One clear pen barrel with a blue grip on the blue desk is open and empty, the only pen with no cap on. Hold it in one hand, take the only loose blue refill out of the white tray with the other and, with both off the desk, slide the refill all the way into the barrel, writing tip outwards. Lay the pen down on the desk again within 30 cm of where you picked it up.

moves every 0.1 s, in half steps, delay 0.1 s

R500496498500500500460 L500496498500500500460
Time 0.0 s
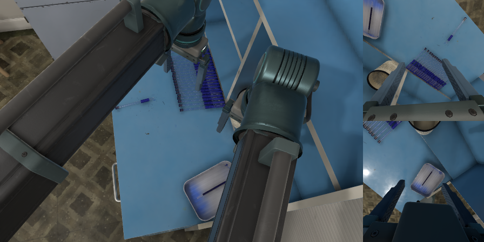C566 R536630295500600500583500444080e526567271 L506630335501600501417500556080e491567313

R500496498501502498460 L498496499500496498460
R499496496503504495460 L494496499501488494460
R496496493506506492500 L484496504502474489500
R497494488507510488460 L477494506502460483460
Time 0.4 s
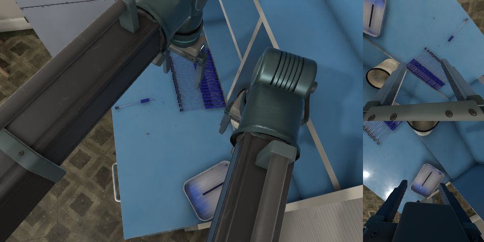C566 R536630294503600502581499442054e524567269 L505630335504600501412503548061e487567313

R497492486510514483470 L473492507501450479463
R497490486512516483500 L469490507500444475500
R496488484512514483500 L469486509498440474500
R496486484514514480500 L469484509493438473500
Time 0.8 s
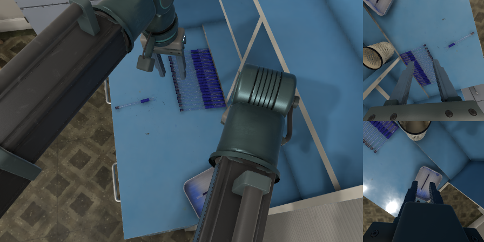C566 R535629291516598509574494433024e517567262 L499629337520598506402520510031e473567311

R496484484514514480500 L469482509491440471500
R496484484514514480500 L469480509489440472500
R496480484516514482500 L469478507485442471500
R498478484516512482500 L469476507483442471500
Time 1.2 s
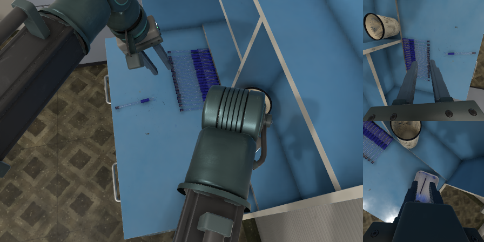C566 R535626289531594517566492425024e508567254 L492626340537592510414538466024e458567310

R498474484516512480500 L469474507481444472500
R496472484518512479500 L471472509478444470500
R496470482518510481500 L471470509476446469500
R496468482518508481500 L471468509474448469500
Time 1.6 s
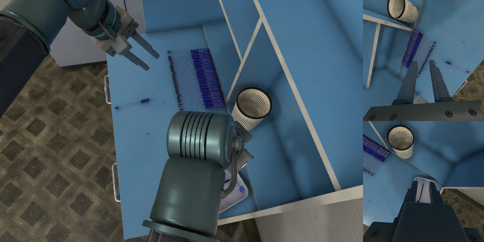C566 R534621286545586525558493419024e499567246 L486621342552584514445545430024e445567309

R496466482518508479500 L471466507472448468500
R498462484518508479500 L471466509470450468500
R498460484518508479500 L471464507467452467500
R498458482518508479500 L471462507465454467500
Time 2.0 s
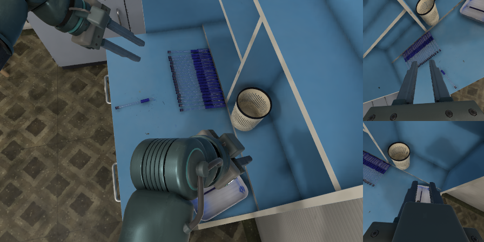C566 R534614282558575532553495415024e492567238 L479614344565574518485535408024e432567308

R496458482518506479500 L471460507465458467500
R496458482516506482500 L473460508466462469500
R497462486515504484500 L479464505471468472500
R497468488511504487500 L482470504476474477500
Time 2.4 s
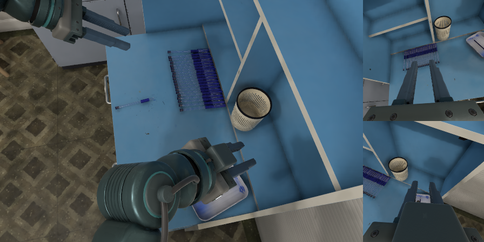C566 R533607280569562537549499413024e486567231 L474607346575563521518511402024e422567308

R500476490508502492500 L486478501482482484500
R501484494505502495500 L492486500489490490500
R501490496 L498490499495496495500
hold
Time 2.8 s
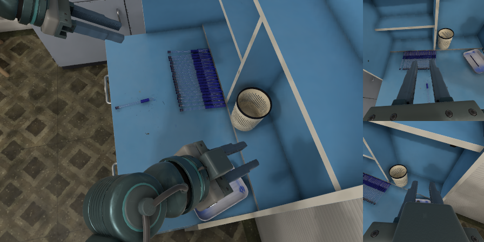C566 R533604279572557539547500412024e484567229 L472604347578558522527500404024e419567307

hold
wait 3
L501496494
hold
hold
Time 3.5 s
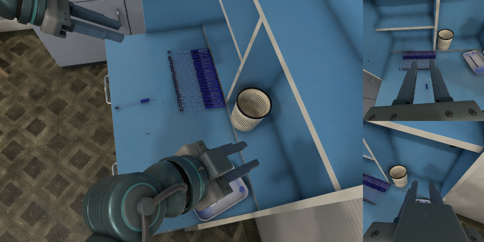C566 R533604279572557539547500412024e484567229 L472604346578558522527500404024e419567307

hold
R499498496 L500498498
R499504496e500508498 L500504498e500508500
R500512498e500516498 L500512498e500516498
R500524498e500528500 L499522496e500528498
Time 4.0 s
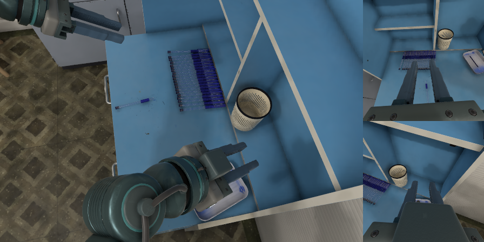C566 R533605278572558539547500412024e484569229 L472606346578558522527500404024e419569307

R500532498e500536498 L499532496e500536498
R499540496502500500500e501542498 L500540498e500542500
R500548498e502546500 L500548498e502546501
R501556498e505546503 L500554498e504546501
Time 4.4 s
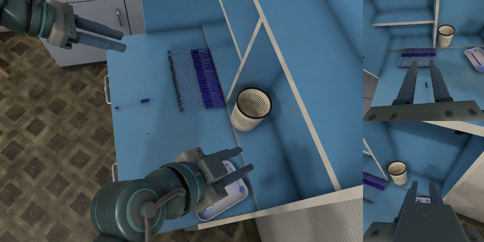C566 R533614278572558539547500412024e484577229 L472614346578559522527500404024e419577307

R501554498e503546503 L501552498e504546499
R499550496e502546501 L501550498e502546500
R499550496e500546500 L499550496e502546500
R500548498e500546502 L499548496e500546498
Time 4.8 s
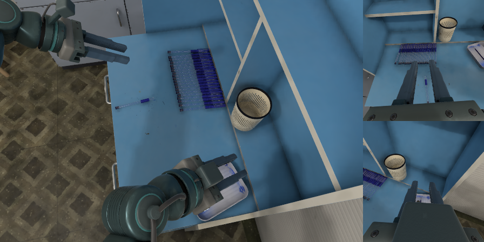C566 R533624278571559539547500412024e484587229 L472625346577560521527500404024e419587307

R500548498e500546502 L500546498e500546500
R500548498e500546500 L500546498e500546500
R500548498e500546500 L500546498e500546500
R500548498e500546500 L500546498e502546500
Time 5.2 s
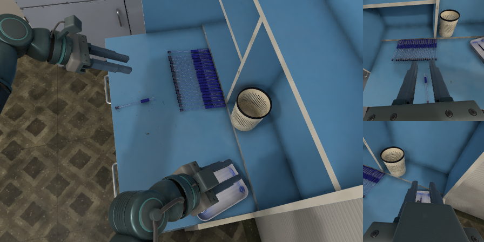C566 R533634278571559539547500412024e484597229 L472635346578559522527500404024e419597307

R500548498e500546500 L500548498e502546500
R500548498e500546500 L500548498e502546500
R501552498e502546501 L501550496e502546500
R501550496e502546500 L501548496e502546500
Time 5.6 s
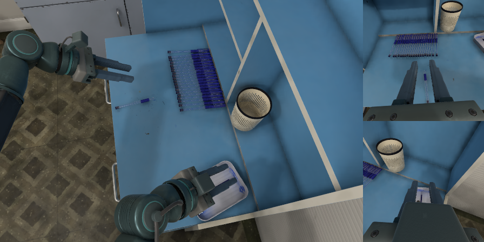C566 R533644279571559539547500412024e484607230 L472645346577560522527500404024e419607307

R499548496e500546500 L500546498e500546500
R500548498e500546500 L500548498e500546500
R500550498e500546502 L500548498e502546500
R500550498e500546502 L500548498e502546500
